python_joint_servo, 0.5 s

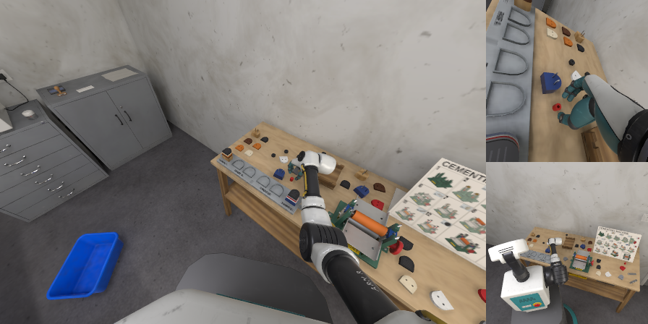R joints 35 -3 61 16 -64 -32, 617 -150 51, 0 0 -100, 86 50 0, 32, tips 15 23 124, 23 70 125, 6 70 125, -10 40 66, -22 39 60. Torso joints 427. Base. Camera 71 12 727, 65 13 -75, 19 -98 0
arm.servo_j([0.617, -0.053, 1.059, 0.281, -1.111, -0.563])
arm.gripper.move(0.032)
arm.move_thumb(0.015, 0.023, 0.124)
arm.move_index(0.023, 0.070, 0.125)
arm.move_middle(0.006, 0.070, 0.125)
arm.move_ring(-0.010, 0.040, 0.066)
arm.move_little(-0.022, 0.039, 0.060)
torso.move(0.427)
base.move(0.000, 0.000, 0.000)

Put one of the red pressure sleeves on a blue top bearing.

arm.servo_j([0.627, -0.054, 0.935, 0.296, -0.998, -0.599])
arm.move_middle(0.006, 0.070, 0.126)
arm.move_little(-0.021, 0.039, 0.060)
base.move(0.000, 0.000, -0.001)
